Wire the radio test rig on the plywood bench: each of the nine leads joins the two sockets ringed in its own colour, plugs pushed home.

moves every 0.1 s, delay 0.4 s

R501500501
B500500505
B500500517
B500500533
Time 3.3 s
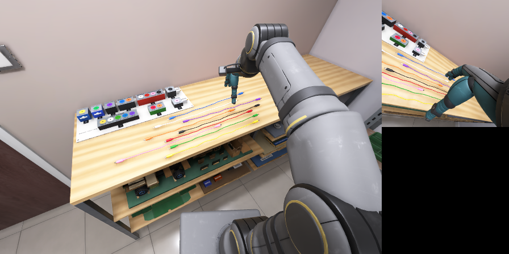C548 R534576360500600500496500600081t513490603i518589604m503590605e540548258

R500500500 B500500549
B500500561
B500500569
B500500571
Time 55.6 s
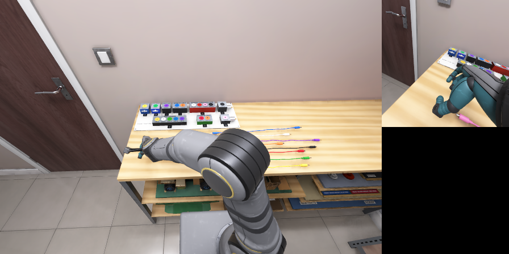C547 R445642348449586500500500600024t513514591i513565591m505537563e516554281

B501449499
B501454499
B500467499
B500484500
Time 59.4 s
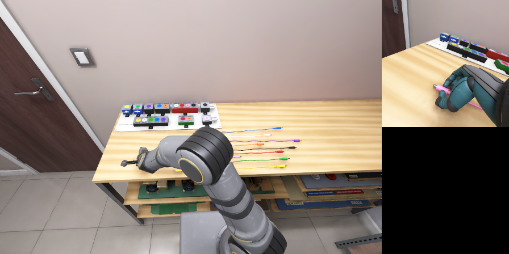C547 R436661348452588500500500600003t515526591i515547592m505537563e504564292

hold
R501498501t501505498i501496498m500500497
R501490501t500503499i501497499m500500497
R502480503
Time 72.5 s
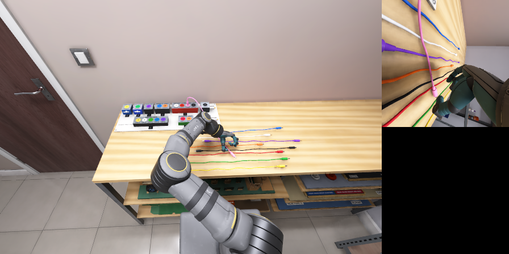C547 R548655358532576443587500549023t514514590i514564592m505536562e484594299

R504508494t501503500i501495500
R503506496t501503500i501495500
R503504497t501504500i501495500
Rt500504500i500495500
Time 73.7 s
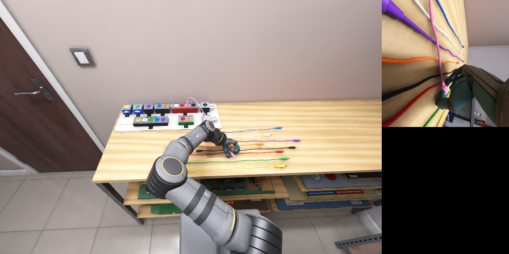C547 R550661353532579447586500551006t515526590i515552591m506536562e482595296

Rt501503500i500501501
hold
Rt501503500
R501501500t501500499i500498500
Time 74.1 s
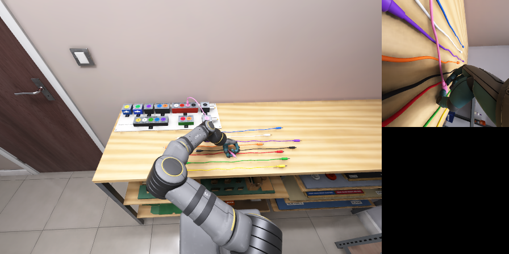C547 R550661353532579447586500551004t514528590i515553591m506536562e482595296

Rt501504497i501495498m500500498
Rt501508495i501491496m500500497
Rt501508496
Rm500500497
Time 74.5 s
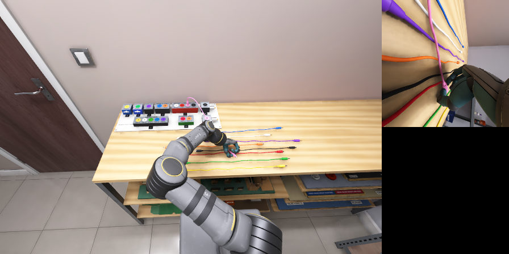C547 R550661353532579447586500551002t514530591i515553591m506536562e482595296

Rm500500497
hold
Rm500500497
hold
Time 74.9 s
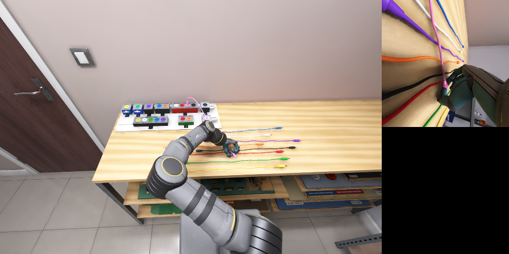C547 R550661353532579447586500551000t515532589i515552590m506537560e482595296

hold
R501493500i502492497m500500498
R501484500t501506497
R501474500t501505498i501493498m500501498
R501467500t500503499i500496499
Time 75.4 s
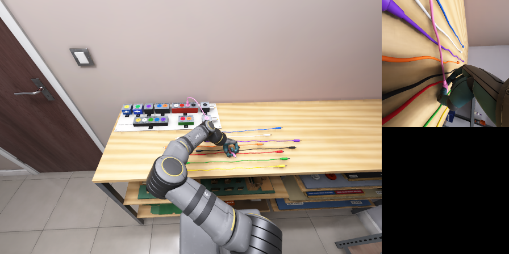C547 R550661353532579447586500551000t515532589i515552590m506537555e482595296

R501467500t500501500i500498500
R501471500i500498499m500500501
R501481500m500500502
Ri500497499
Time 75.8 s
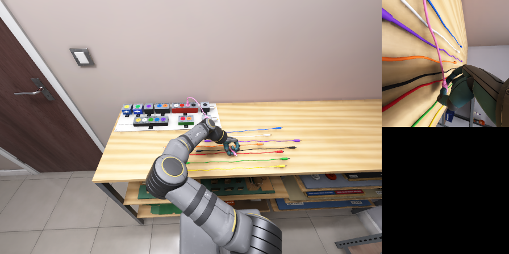C547 R550657353531579447586500551000t515531590i515552591m506537553e483593295

hold
Rm500500501
R501499500t500502499
hold
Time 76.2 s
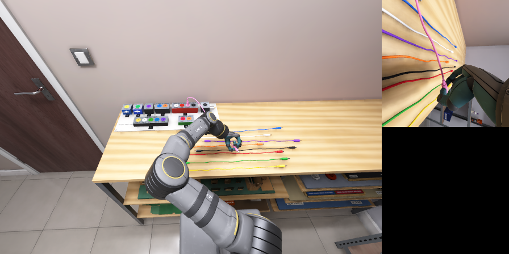C547 R550648353531579447586500551001t515531590i515552591m506537554e483588293

R501498500
R500490501
R500481503502499501500
R497473512506497505500
R494470523512495509500
R489475536519492515500
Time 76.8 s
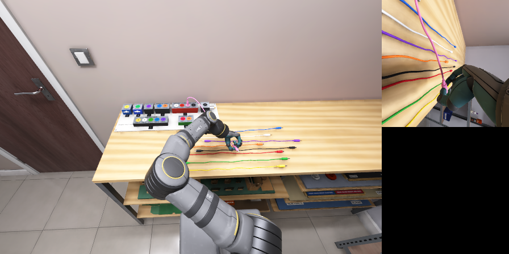C547 R550648353531579447586500551001t515531590i515551592m506537555e483588293

R486480547524490519500e516474498
R485485553527489521500
R485486557528488522500
R486484561527486524500t500503499
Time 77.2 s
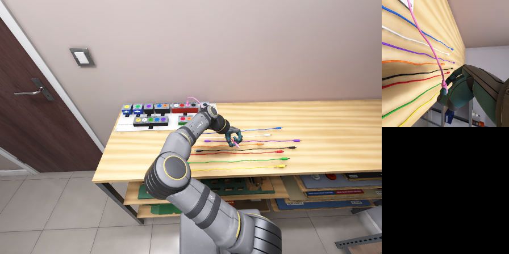C547 R549641356529583452585501553001t515531590i515551592m506537555e485584292

R488481564526484525500t500504498i500496498m500500499
R492476564523482526500i501496498
R497474562521481526500t501505498i501495498m500500498
R501476554520482527500i501494497
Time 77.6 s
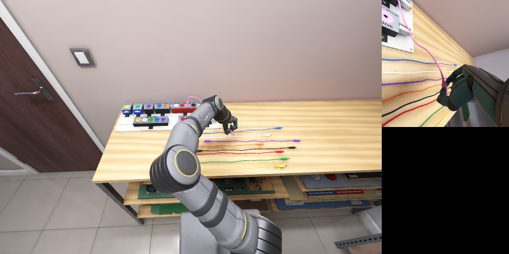C547 R544637371515596478578502563001t515531590i515551592m506537555e490576292

R502482545521484529500
R497490535522486530500t501506497m500500499
R490497527523488532500e554491509
R477505520522491532500e545496508
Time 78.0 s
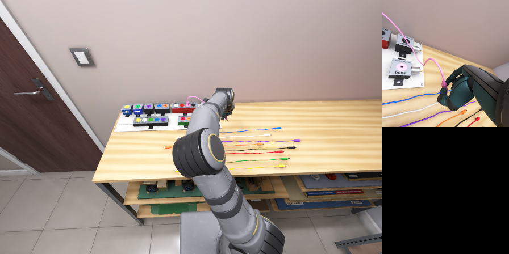C547 R540631391490599502565505576001t515531590i515551592m506537554e504566296

R467513515521493532500e535502510
R462523511519495528500e523508515
R463531508516496524500
R471539508511498517500
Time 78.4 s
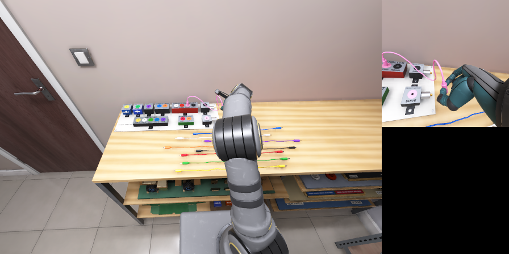C547 R538627404459589519550505587001t515531590i515551591m506537553e523561301

R480542508507499511500
R488540507504500506500t500504498i501496498
R493534505t500502499i501498499m500500501
R497523503m500500502
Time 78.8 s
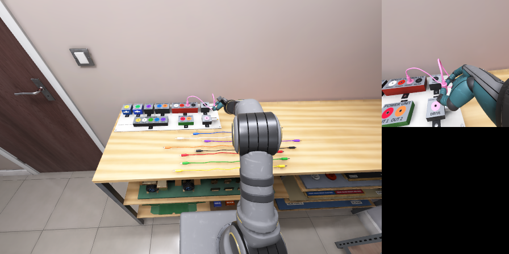C547 R526632409433567531542501591001t515531590i515551591m506537553e531563305

Ri500498499
Rm500500502
hold
R500500500
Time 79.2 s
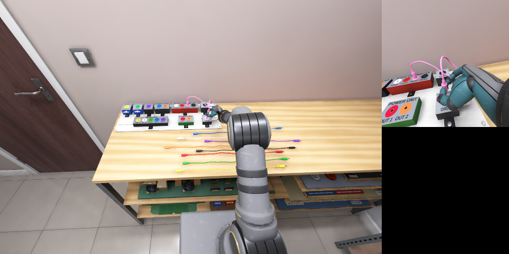C547 R520640411426558534541499591001t515531590i515551591m506537553e531566312

hold
hold
hold
hold
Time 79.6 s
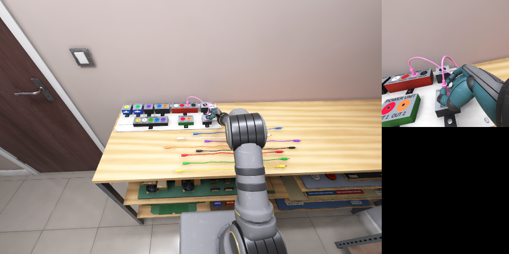C547 R520643412426558534541499591001t515531590i515551591m506537555e531568314

hold
hold
hold
hold
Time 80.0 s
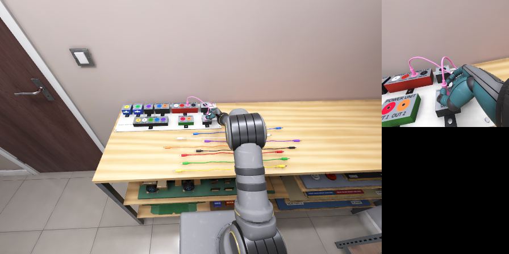C547 R520648412426558534542499591001t515531590i515551591m506537556e531572314

hold
R500501501498500497500
R500503501497500495500
R500504501496500494500
R500505501497500495500
R500506500
R500506500
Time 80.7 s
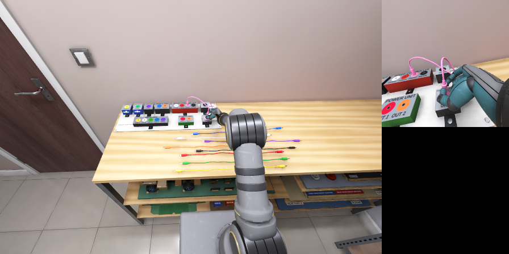C547 R520648412426558534542499591001t515531590i515551591m506537556e531572314

R500505500
hold
hold
Rt500503499i501497499
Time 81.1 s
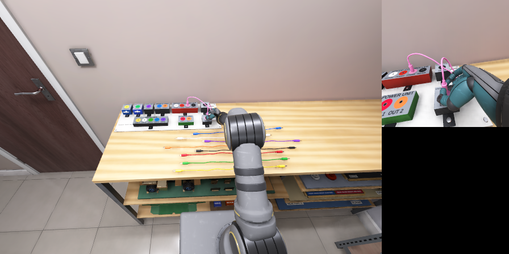C547 R520649412430564532542500591001t515531590i515551591m506537556e530572313

Ri501496499
Rt500504498i501496498m500500499
Rt500502499i500498499
Rt500503499i500497499
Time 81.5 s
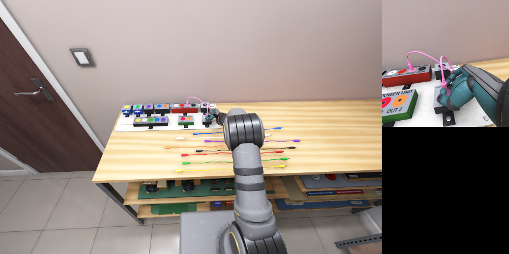C547 R520651412430564532542500591001t515531590i515551591m506537556e530572314

Rt500502499i500498499
Rm500500501
Rt500503499i501497499
Rt499502499i500498499
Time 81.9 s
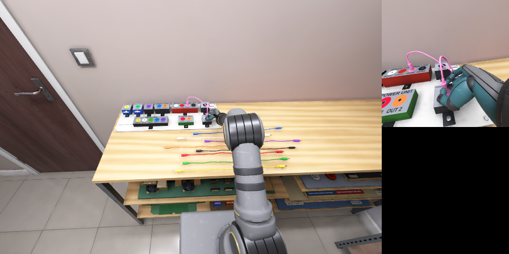C547 R520651412430564532542500591001t515531590i515551591m506537555e530572314

hold
Rt500502499
hold
R501499500
R501495500
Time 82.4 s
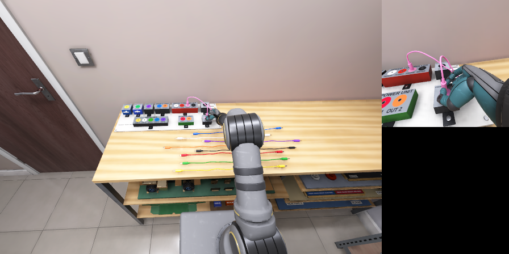C547 R520651412430564532542500591001t515531590i515551591m506537556e530572314

R501491500
R501491500
hold
R500497500
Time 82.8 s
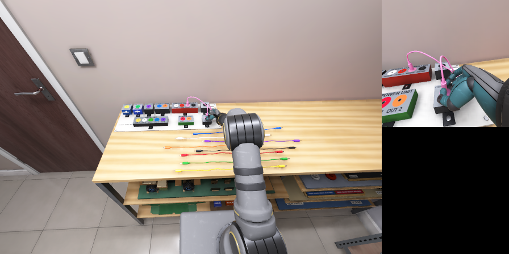C547 R520651412430564532542500591001t515531590i515551591m506537556e530572314

hold
hold
hold
hold
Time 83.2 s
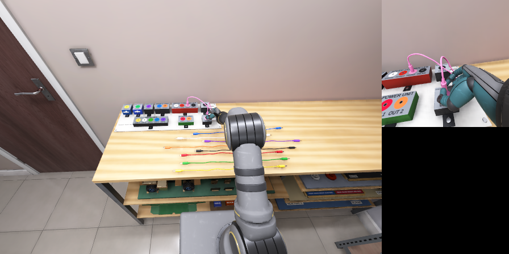C547 R520648412430564532542500591001t515531590i515551591m506537556e530571313

R500503500
R500507501
R500510501
R500509501
R501507500
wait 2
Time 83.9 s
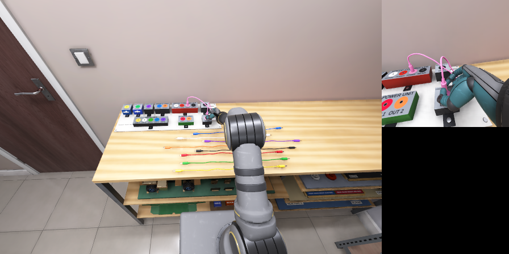C547 R520649412430564532542500591001t515531590i515551591m506537556e530572313

hold
Rt500501500i500499500
Rt500502500i500498500
Rt499502501i500497501m500499507
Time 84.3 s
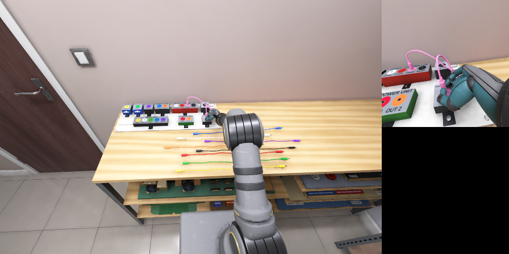C547 R520652412430564532542500591000t515531590i515551591m506537556e530573314

Ri500497501
Rt500502501i501496501
Rt500503501i500496500
R500498500t500495500i499503500
